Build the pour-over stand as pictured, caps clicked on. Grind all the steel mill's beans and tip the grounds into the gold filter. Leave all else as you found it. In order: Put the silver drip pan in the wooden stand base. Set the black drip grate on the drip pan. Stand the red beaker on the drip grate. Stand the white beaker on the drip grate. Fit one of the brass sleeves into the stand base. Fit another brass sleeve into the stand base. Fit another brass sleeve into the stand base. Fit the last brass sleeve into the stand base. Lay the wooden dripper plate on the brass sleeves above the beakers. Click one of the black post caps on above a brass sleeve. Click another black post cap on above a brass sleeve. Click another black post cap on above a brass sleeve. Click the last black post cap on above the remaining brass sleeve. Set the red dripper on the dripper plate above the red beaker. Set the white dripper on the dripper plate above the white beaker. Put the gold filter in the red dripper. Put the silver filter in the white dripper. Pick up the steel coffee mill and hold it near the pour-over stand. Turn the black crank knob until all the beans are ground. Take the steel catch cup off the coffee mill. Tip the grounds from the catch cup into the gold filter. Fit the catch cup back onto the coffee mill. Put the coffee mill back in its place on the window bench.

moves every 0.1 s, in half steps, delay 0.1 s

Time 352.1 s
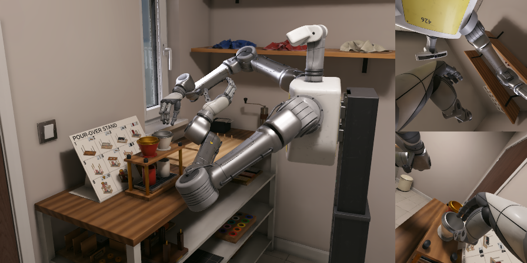C515 R469596667486594468448465422034t514525634i526576636m507576635r489543571e566532727 L520554631490448585411543516083t511499633i525399636m506400635r489399631e501610507

L470532521493508448500e535564520
L470536521493510448500
L470542521493510448500
L472546521493512448500
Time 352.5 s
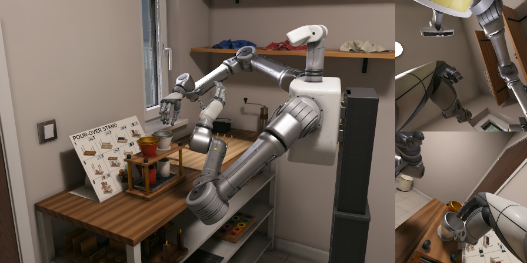C515 R469596667486594468448465422034t514525634i526576636m507576635r489543571e566532727 L512562636478459589436574518083t511499633i525399636m506400635r489399631e510623511

L474548522493512448500
L476552522493512448500
L478554522495512450500e545546520
L480556523497514451500e543542520
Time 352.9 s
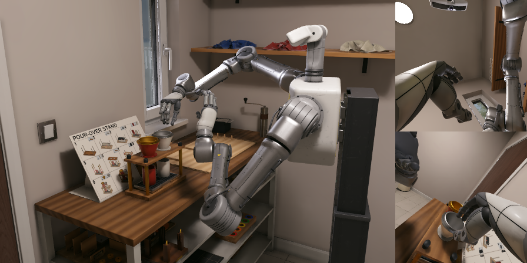C515 R469596667486594468448465422034t514525634i526576636m507576635r489543571e566532727 L506574641474473593470593519083t511499633i525399636m506400635r489399631e520634515

L482558523497514449500e547542522
L486560524495514448500
R503498494 L490560525497516449500
R512498478502498500500 L494562525497516449500
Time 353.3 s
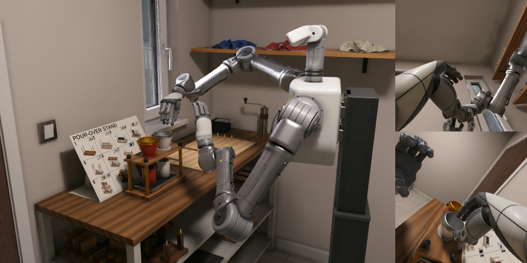C515 R469596667486594468447465422034t514525634i526576636m507576635r489543571e566532727 L503585646476483596503598518083t511499633i525399636m506400635r489399631e527641519

R520500457506494501500 L494562523499516449500e549532523
R530502432510490500500 L498562524499516451500e545528520
R538502411514486500500 L502562525499516451500e541524519
R543500396518482501500 L506562523501516449500e537520519
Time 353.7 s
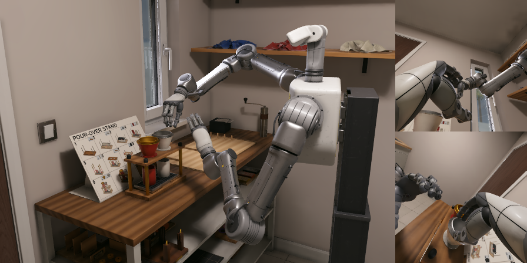C515 R475597655487595473453470417034t514525634i526576636m507576635r489543571e564527724 L502601653485492598545588515083t511499633i525399636m506400635r489399631e540649524

R543502392520480502500 L508560524501516449500
R545502392522478502500 L510560524501516449500
R545502392524478502500 L514558525503518450500
R546502390524476502500 L518558525503518450500
